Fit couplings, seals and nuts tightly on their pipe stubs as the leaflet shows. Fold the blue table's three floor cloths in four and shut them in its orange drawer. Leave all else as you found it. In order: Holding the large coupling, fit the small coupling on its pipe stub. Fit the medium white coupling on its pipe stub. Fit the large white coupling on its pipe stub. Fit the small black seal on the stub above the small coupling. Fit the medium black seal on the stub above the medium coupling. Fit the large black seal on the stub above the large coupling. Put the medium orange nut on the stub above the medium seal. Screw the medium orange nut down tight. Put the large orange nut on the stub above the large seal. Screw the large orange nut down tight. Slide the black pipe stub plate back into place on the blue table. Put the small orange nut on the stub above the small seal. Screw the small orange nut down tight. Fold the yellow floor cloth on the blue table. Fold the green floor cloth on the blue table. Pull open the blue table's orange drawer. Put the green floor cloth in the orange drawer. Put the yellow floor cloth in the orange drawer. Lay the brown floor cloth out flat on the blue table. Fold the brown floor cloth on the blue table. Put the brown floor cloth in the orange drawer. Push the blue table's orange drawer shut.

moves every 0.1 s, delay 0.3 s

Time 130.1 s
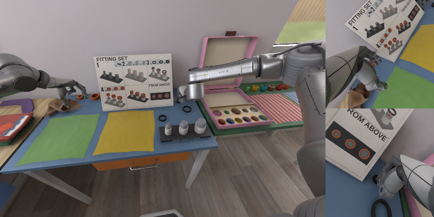C542 R526617401496597526487474596000t523548587i519552635m507547580r489543572e600531330 L395590366500600500462500407067t512490634i526407636m507407635r489456571e349545261 E492542

R500494500
R500490501
R500487501499500500500
R500487501497500499500
R500487502493500499500
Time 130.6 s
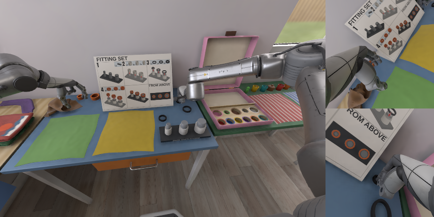C542 R526617401496597525487474596000t523548587i519552635m507547580r489543572e600530330 L395590366500600500462500407067t512490634i526407636m507407635r489456571e349545261 E492542

R500487503488500498500
R500486505485500498500e487486503
R498486505486500499500e487491504
R499490503491500499500e493496502
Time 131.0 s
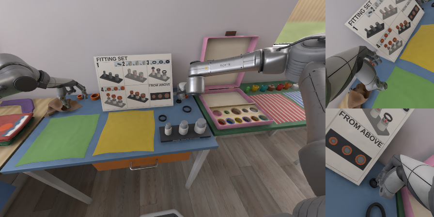C542 R526612401497598521487479597000t523548587i519552635m507547580r489543572e600526330 L395590366500600500462500407067t512490634i526407636m507407635r489456571e349545261 E492542

hold
hold
hold
hold
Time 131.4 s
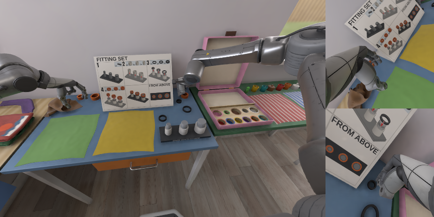C542 R526607403500600503486497599000t523548587i519552635m507547580r489543572e596522330 L395590366500600500462500407067t512490634i526407636m507407635r489456571e350545261 E492542

Rt499500508i499509502m500500504
Rt496492531i500528505m499505524
Rt490467545i502545503m498523544
Rt488448535i504549498m500557546
Rt491455514i506532496m501558527
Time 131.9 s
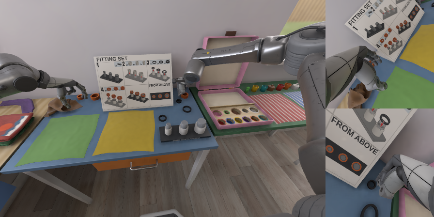C542 R526607403500600502486498599000t522548589i518553635m507547581r489543572e596522330 L395590366500600500462500407067t512490634i526407636m507407635r489456571e350545261 E492542

Rt496474499i506519496m502535507
Rt499490498m501514500
hold
Rt500502500i500499500m500497500
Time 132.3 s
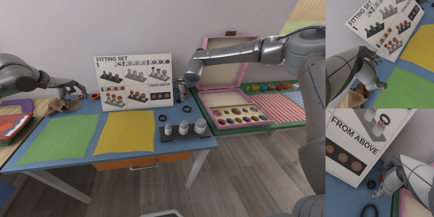C542 R526607403500600502486498599085t510500635i522604637m506598635r489543572e596522330 L395590366500600500462500407067t512490634i526407636m507407635r489456571e350545261 E492542

R501501499t501507501i500495501m500491500
R501502498t502510501i500492500m500489500
R500503498t501509500i500491500m500489500
R500503499t501505500i500491500m500489500
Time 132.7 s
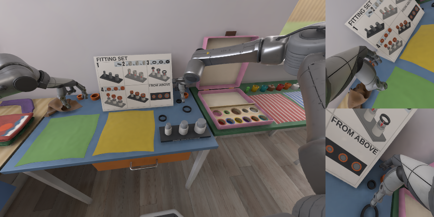C542 R526607403500600502486498599104t509490633i526612635m507610635r489543572e596522330 L395590366500600500462500407067t512490634i526407636m507407635r489456571e350545261 E492542

R501503499i500491500m500489500
R501503499t500502499i500490500m500490500
R501503498t501506500i500489500m500490500
R501503498t501509500i500489500m500495500
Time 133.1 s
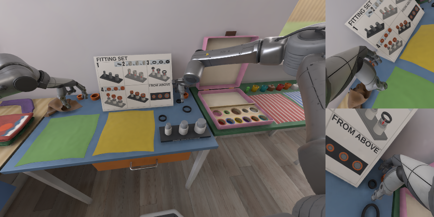C542 R526608402500600502486498599079t511503635i526600636m507595635r489543572e595522331 L395590366500600500462500407067t512490634i526407636m507407635r489456571e350545261 E492542

R501503499t502510500i500496500m500496500
R500503499t502510500i500496500
R500503499t500500499i500498500m500499500
R501503499t500510499i499491499m500494499r500501498
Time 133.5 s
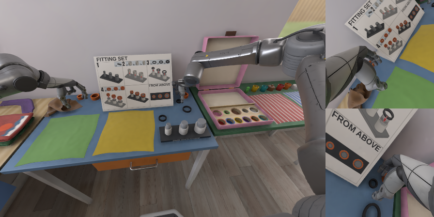C542 R526610402500600502486498599061t512508634i526586636m507583635r489543572e595523331 L395590366500600500462500407067t512490634i526407636m507407635r489456571e350545261 E492542

R501502499t500501500i500498500m501500500r500501500
R501502499t501504500i500501500m500501500
R501504499r500500501
R501505499t500502500m500501500
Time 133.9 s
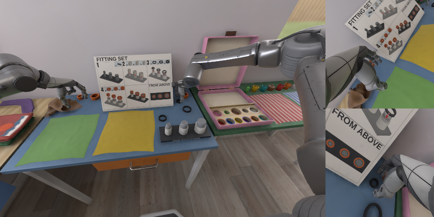C542 R526612402500600502486498599049t513515634i525581635m506580635r489543571e595524331 L395590366500600500462500407067t512490634i526407636m507407635r489456571e350545261 E492542

R500505499
R500505498
R501505498
R501505499
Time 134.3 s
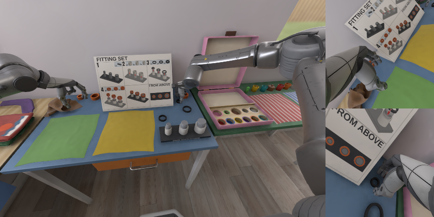C542 R526614402500600502486498599046t513519634i525582635m507581635r489544571e595525332 L395590366500600500462500407067t512490634i526407636m507407635r489456571e350545261 E492542

R501505500
R500505499
hold
hold
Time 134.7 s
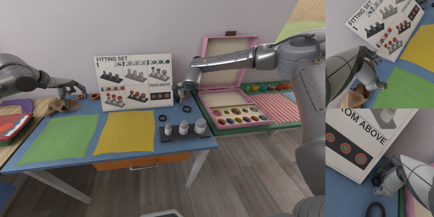C542 R526616402500600502486498599045t514520634i525582635m507581635r489544571e595526332 L395590366500600500462500407067t512490634i526407636m507407635r489456571e350545261 E492542

hold
Rt500500501i500498500m500499500
R500501499t501504500i500495500m500495500
Rt501507500i500492500m500492500
Rt502510500i500490500m500490500
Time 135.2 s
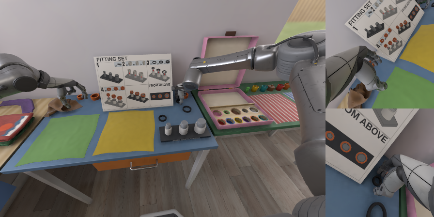C542 R526617402500600502486498599045t514520634i525582635m507581635r489544571e594527333 L395590366500600500462500407067t512490634i526407636m507407635r489456571e350545261 E492542

Rt502511500i500489500m500490500
R501501500t502511500i500495500m500495500
Rt500505499i500498499m500499499
Rt501515496i499495498m499495497r500500497
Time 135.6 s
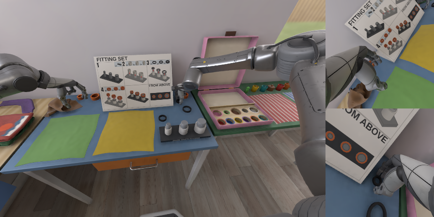C542 R526617402500600502486498599033t514524634i525573636m507573635r489544571e594527333 L395590366500600500462500407067t512490634i526407636m507407635r489456571e350545262 E492542

Rt502524493i498490497m499491496
Rt502526492i498488496m499490496r500500497
Rt502525492i498486496m500488496r500500497
Rt502524492m500488496r500500497
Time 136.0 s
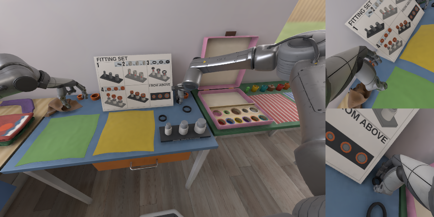C542 R526617402500600502486498599027t515527634i526569635m507570635r489544571e594527333 L395590366500600500462500407067t512490634i526407636m507407635r489456571e350546262 E492542

Rt501523493r500500497
Rt501522493r500501497
Rt501522492r500501497
Rt501522492r500501497
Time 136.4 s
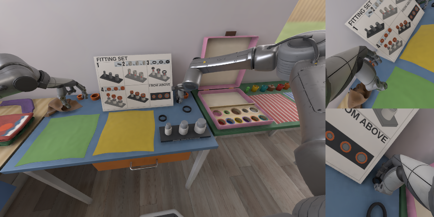C542 R526617402500600502486498599019t515531633i525567635m507567634r489544566e594527333 L395590366500600500462500407067t512490634i526407636m507407635r489456571e350545261 E492542

Rt500522493r500501497
Rt500521493
R500499499t500519494i499491497m500492497r500501499
R500496499t499515496i500493498m500494498
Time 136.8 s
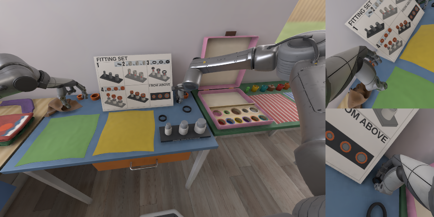C542 R526617402500600502486498599018t516532633i525566635m507566634r489545562e594527333 L395590366500600500462500407067t512490634i526407636m507407635r489456571e350545261 E492542

R500492499t498512497i500494498m500496498
R501490499t498510497i500495498
R501490499t498509498i499496499m499497499
R501494499t499501501i500499501m500499501
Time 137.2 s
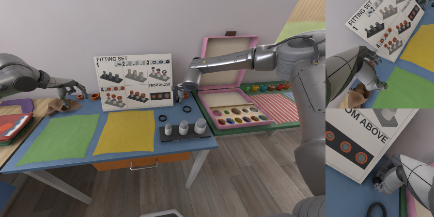C542 R526617402500600502486498599018t516532633i525566635m507566634r489546560e594526332 L395590366500600500462500407067t512490634i526407636m507407635r489456571e350545261 E492542

Rt499500501
Rt499493502i501504501m500503502r500497511
R501499499t499497502i501503501m500502502
Rt499497501i500502501m500501501r500499506
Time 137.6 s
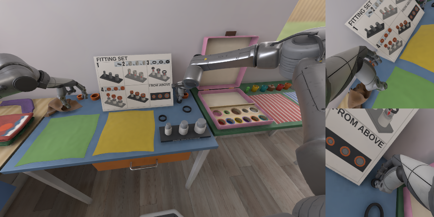C542 R526613402500600502486498599006t517540632i525562634m507563633r489546560e595525332 L395590366500600500462500407067t512490634i526407636m507407635r489456571e350545261 E492542

Rt499495501i500507502m500496497r500500502
Rt497482503i499522504m499486484
Rt495469502i497533502m499481464
Rt494465499i494534498m500488455
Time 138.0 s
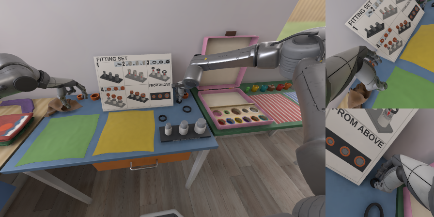C542 R526613402500600502486498599013t516536634i526565635m507565636r489543570e595525332 L395590366500600500462500407067t512490634i526407636m507407635r489456571e350545261 E492542

Ri495525495m501499467
Rt498485496i494513496m501502484
Rt499493498m500501494
Rm500500498
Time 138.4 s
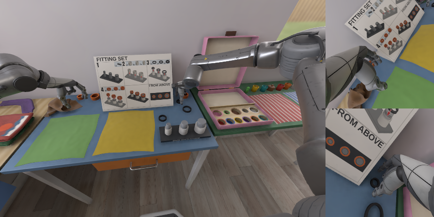C542 R526613402500600502486498599050t511505636i522599638m506545597r489543571e595525332 L395590366500600500462500407067t512490634i526407636m507407635r489456571e350545261 E492542

Rt500503501i499501500
Rt501508501i499497500
R501500499t502511501i500493500
R501501499t502510500i500491500
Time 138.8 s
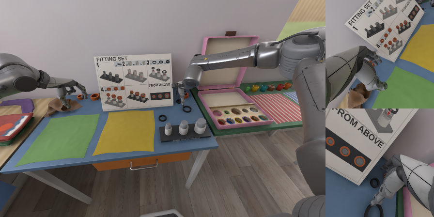C542 R526613402500600502486498599071t509490633i517608635m506547580r489543571e595525332 L395590366500600500462500407067t512490634i526407636m507407635r489456571e350545261 E492542

R500501499499500500500t501509499i500491500
Rt502509496i500490497
R501500499t502509493i500490493
Rt503510490i500490490
